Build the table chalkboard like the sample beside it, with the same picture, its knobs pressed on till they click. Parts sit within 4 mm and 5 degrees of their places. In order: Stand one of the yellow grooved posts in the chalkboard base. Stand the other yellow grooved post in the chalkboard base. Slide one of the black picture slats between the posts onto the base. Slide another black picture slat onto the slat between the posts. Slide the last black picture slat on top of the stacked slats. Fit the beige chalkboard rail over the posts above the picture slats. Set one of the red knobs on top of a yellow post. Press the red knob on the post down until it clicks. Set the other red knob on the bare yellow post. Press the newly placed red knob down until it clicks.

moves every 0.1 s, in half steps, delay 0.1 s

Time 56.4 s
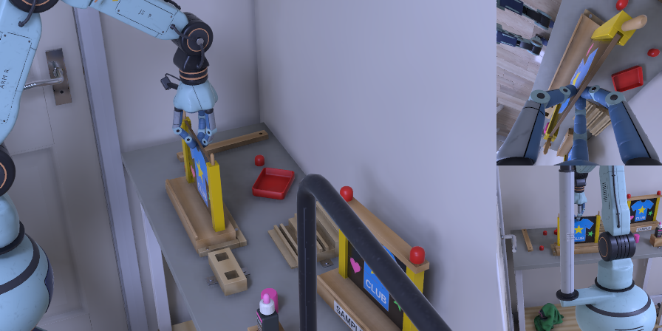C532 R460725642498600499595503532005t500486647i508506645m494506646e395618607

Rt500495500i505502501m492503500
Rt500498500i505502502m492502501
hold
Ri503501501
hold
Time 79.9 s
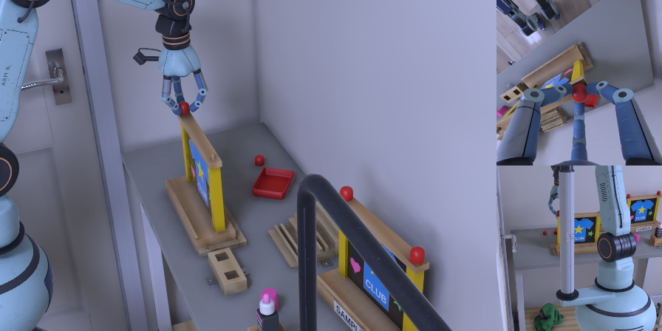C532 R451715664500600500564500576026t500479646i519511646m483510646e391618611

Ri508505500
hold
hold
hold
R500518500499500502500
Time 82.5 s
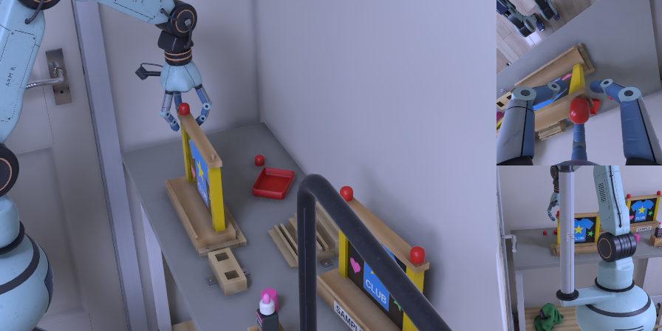C532 R451718665499600500565500576045t500469646i526515646m474515646e392618611

R519392512i501501500
R533402522m499500500
R555452539
R573510550
R576556553
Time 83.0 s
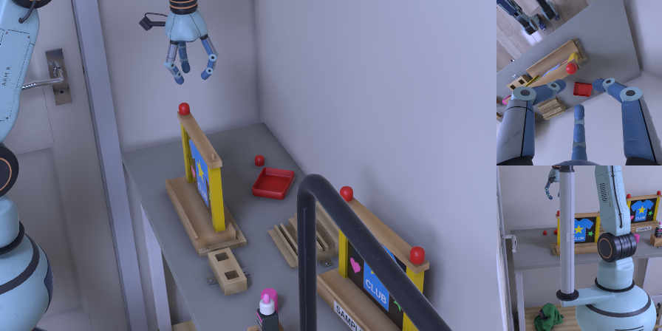C532 R457696669499600500565501576048t500468647i528516647m473516647e394619613

R568580547
R559590540
R554596536
R550600535
R549602533
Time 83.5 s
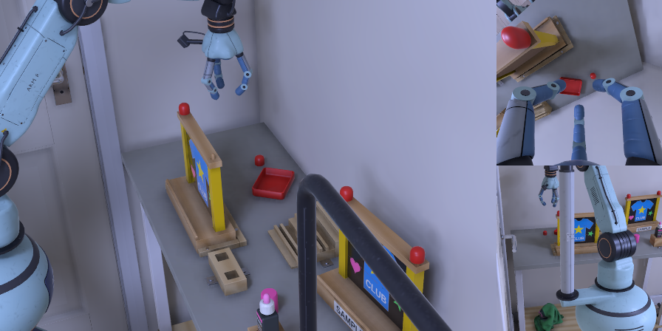C532 R476719683498600500565502576048t500468647i528516647m472516647e414639630

R547602532
R544606529
R540606526
R536602525
R528586519
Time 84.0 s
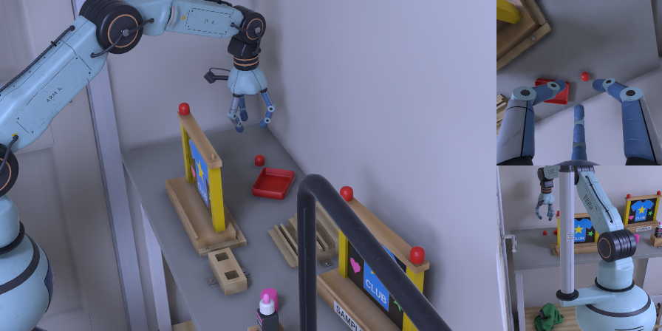C532 R487743690498600500564502576048t500468647i528516647m472516647e424655637

R516568511
R507538504
hold
R500500500
hold
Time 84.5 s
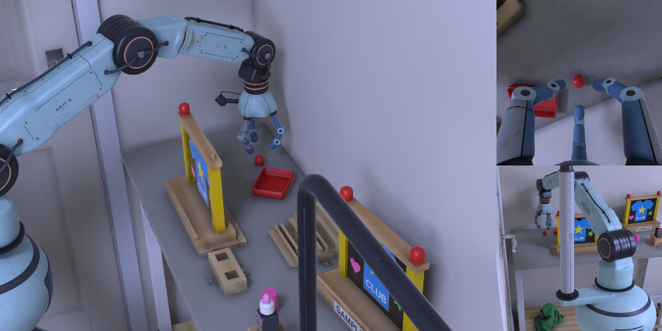C532 R491758693498600500564501576048t500468647i528516647m472516647e429667641

R500502500t500505500i495497500m505497500
R500516500
R498530499498500499500t500505500
R500542500t500505500i495497500m505497500
R500546500t500505500i495497500m505497500
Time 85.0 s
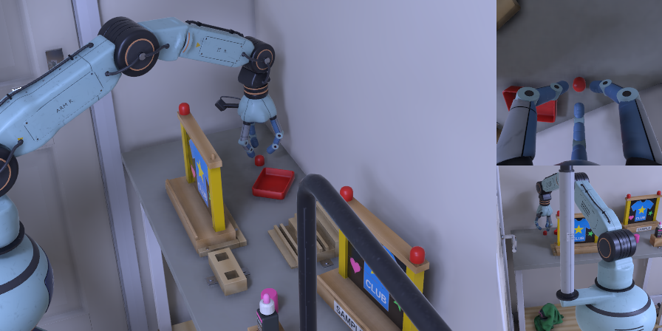C532 R491762693499600499565501576037t500473647i523513647m477513647e429668642

R501536498t500505500m505497500
R500520500t500505500i495497500m505497500
R498508499t500505500i495497500m505497500
Rt500505500i495497500m505497500
Rt500505500i495497500m505497500
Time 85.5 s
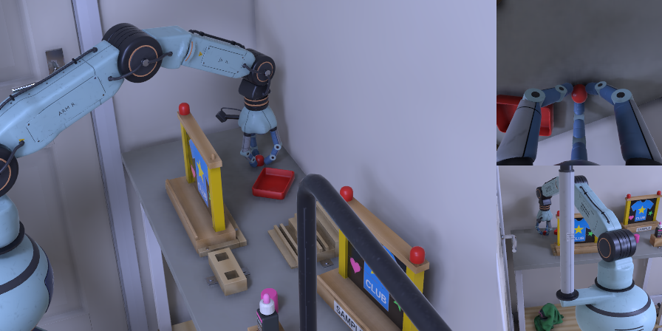C532 R491769693499600499565501576022t500481647i517510647m483509647e430672642

Rt500503498i495497497m505497497
Rt500507496i490494494m510494494
Rt500511494i485492491m515492491
Ri486492492m514493492
hold
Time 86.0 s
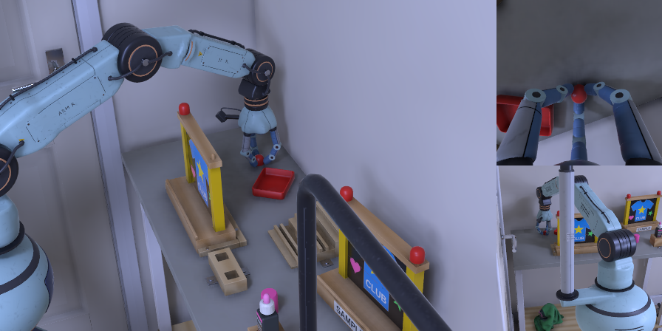C532 R491769693499600499565501576019t500482646i515509646m485508646e430672642

R500496500m513493493
R501474498500496500500i487493493
R498448491500490500500
R491426472500480500500
R487416452500468500500
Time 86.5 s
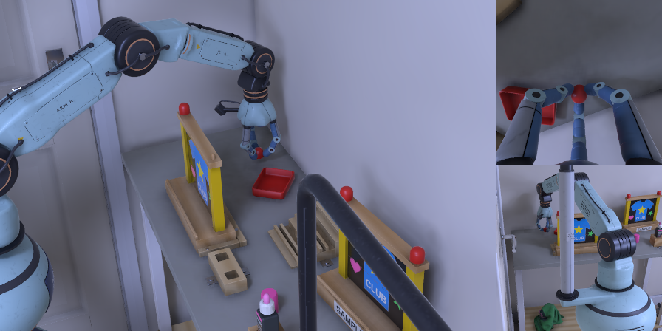C532 R490759690499600499558501581019t500482646i515509646m485508646e428664640

R481416436500458500500
R478422425500452500500
R477428421498448499500
R476430418498446501500
R475434414498446501500
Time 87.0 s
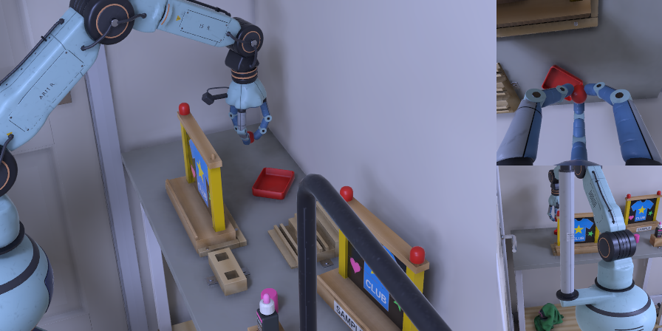C532 R485740673500600500522500598019t500482646i515509646m485508646e421645629

R476436412498446501500
R476440412498450501500
R476442412498454499500
R474444409500462500500
R473444407499472502500i488492493
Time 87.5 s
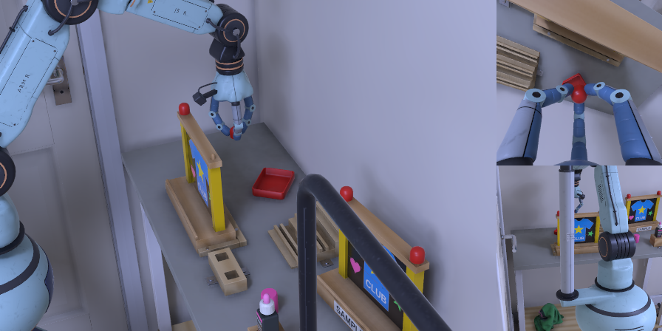C532 R479723649501600500476500597019t500482646i515509646m485508646e409628614

R473448405498484501500
R473452405
R473456405
R475462407
R478482425
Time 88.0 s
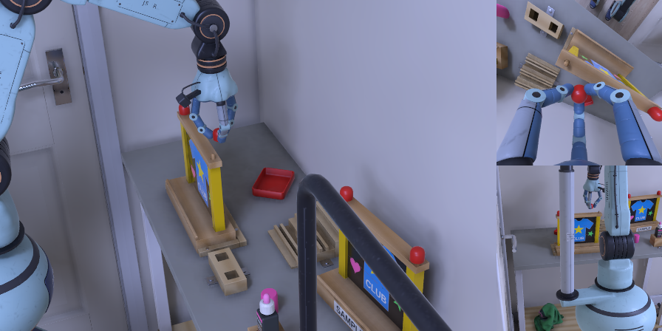C532 R471709621500600500466500594019t500482646i515508646m485508646e392616600

R486502448
R495506474m512493494
R498504491
hold
hold
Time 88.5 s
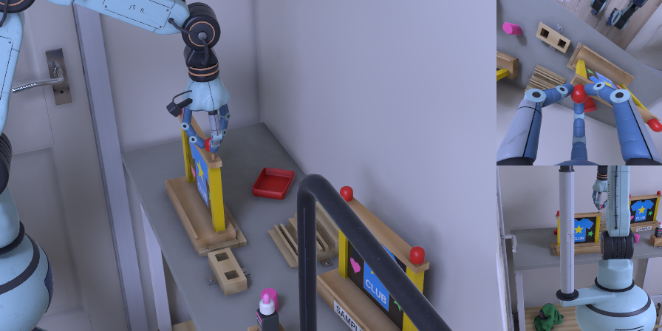C532 R469710613500600500466500594019t500482646i515508646m485508646e390615598

hold
R501504502
R503508505
R503510505498500501500
R503508503
R501508502500500500500
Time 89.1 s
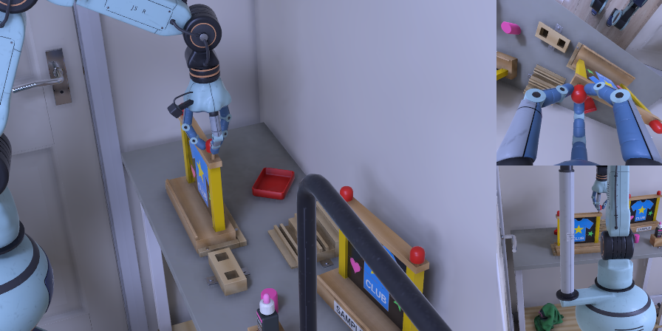C532 R469711614500600499466501594019t500482646i515508646m485508646e391615599

R499508502
R498508499
R500508500
R500510500
R500510500
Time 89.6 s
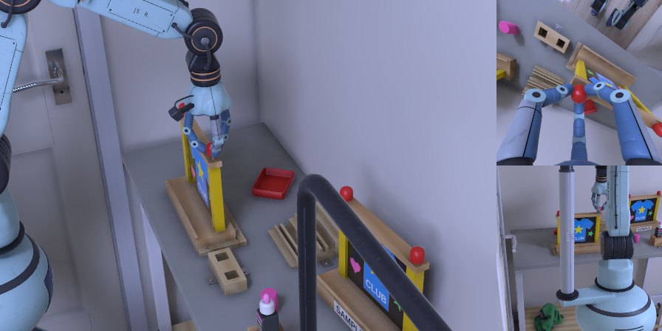C532 R469713614500600499466501594019t500482646i515508646m485508646e392616599

R500508500i488492494m511492494
hold
hold
Rt500510495i489493494m510493494
Rt500505498i495497498m505497498
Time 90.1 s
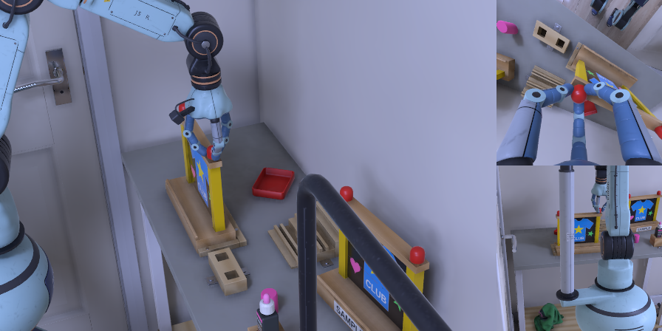C532 R469715614500600499466501594020t500481646i515509646m485508646e392616599

Rt500499500i501500500m499500500
Rt500497500i502501500m498501500
Rt500496500i504502500m496502500
Rt500487500i512507500m488507500
Rt500487500i512507500m488508500
Rt500491500m491506500
hold
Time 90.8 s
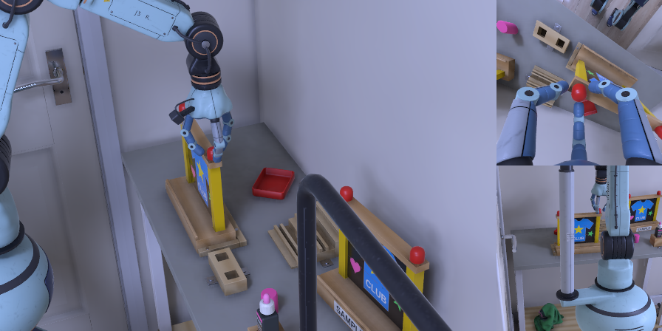C532 R469715614500600499466501594041t500470647i524514646m476513646e392616599

Ri501501500
hold
R499522498
R499550498502500501500
R501570498
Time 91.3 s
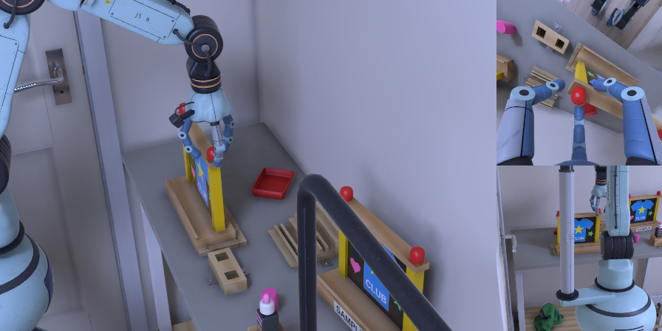C532 R469718614499600499466501594050t500467646i528517646m472516646e393616599

R501580498
R500568500
R500544500
R498526499
R498520499
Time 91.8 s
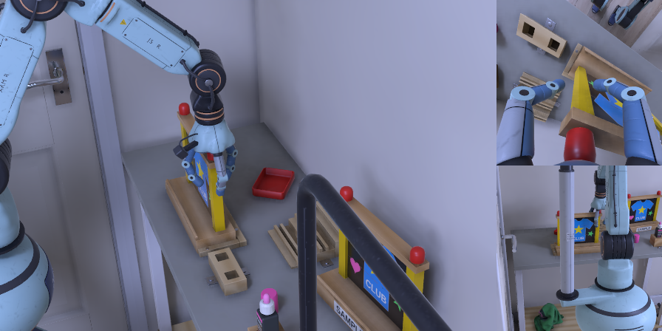C532 R469735614499600500466500594050t500467646i528517646m472516646e401620601

R500516500
R500516500
R500520500
R500524500
R500524500
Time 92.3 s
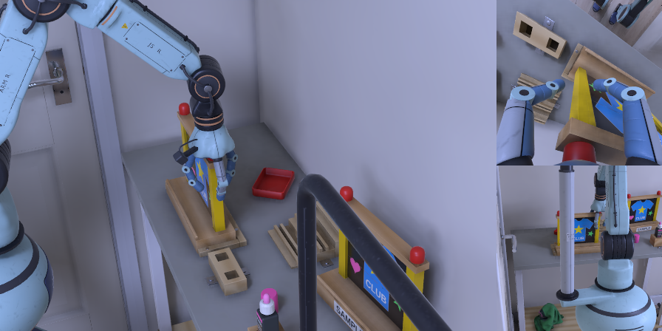C532 R469737614500600500466500594050t500467646i528517646m472516646e402621601

hold
hold
R500488500t500497500i503501500m497502500
R500452500t500495500i504502500m495503500
R502416501i504502500
R498398499
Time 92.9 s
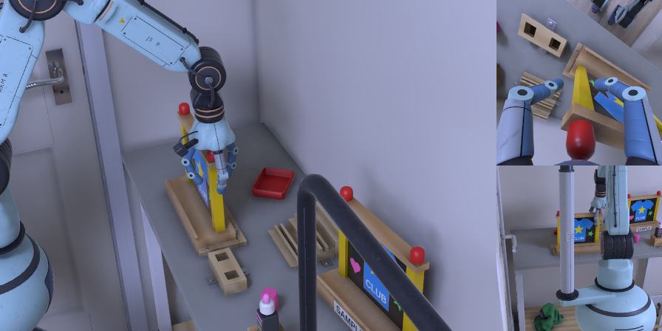C532 R470730614499600500466500594056t500463647i531518646m469518646e400620601

R492390498
R482392497
R457402492
R435422485
R432452484
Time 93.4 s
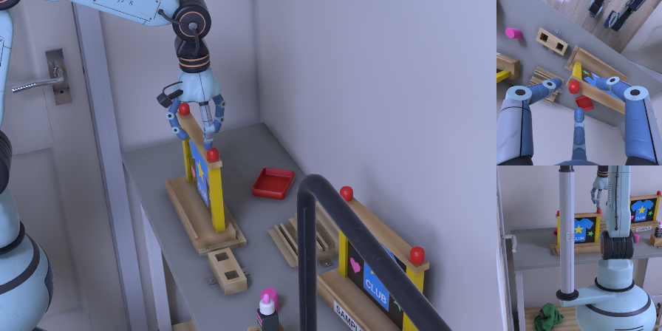C532 R463702613500600500466500594060t500462647i533519646m467519646e384613597

R441482489
R466496494
hold
hold
hold
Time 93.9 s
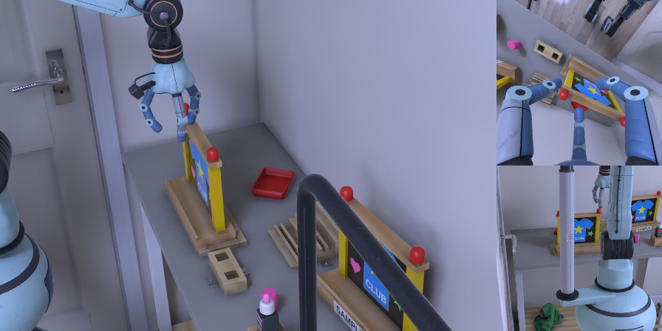C532 R453698610500600500466500594060t500462647i533519646m467519646e371610595

hold
hold
hold
hold
hold
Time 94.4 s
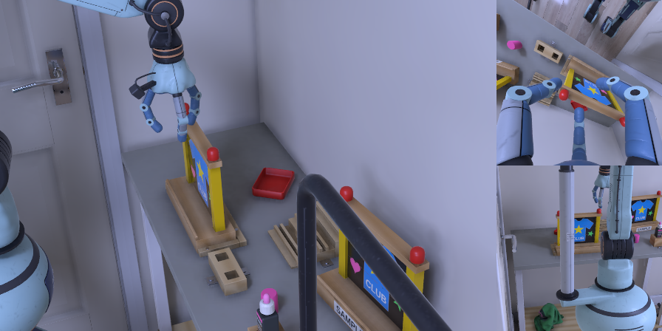C532 R453698610499600500466500594060t500462647i533519646m467519646e371610595

hold
hold
hold
hold
hold
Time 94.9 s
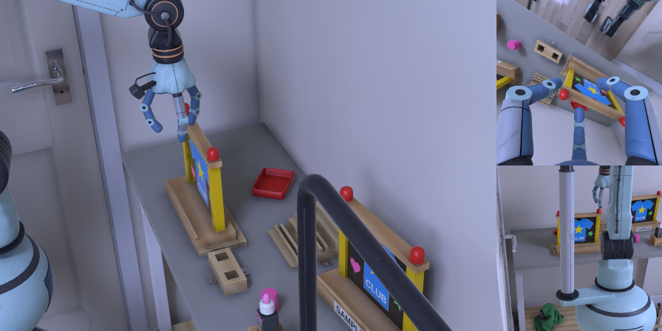C532 R453698610499600500466500594060t500462647i533519646m467519646e372610595

done
